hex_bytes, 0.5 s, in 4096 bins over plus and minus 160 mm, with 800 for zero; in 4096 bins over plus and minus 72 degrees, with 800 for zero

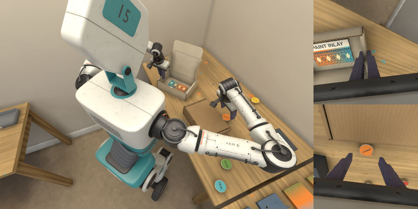R 369 705 463, 34 94 11, -32 0 95, 77. L 4 730 805, 12 98 17, -81 0 59, 9. Base. Camera 794, -4 80 60, 100 6 0

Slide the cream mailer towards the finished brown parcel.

80080080080080080066D87B7577E58007FD80DBE2800800800
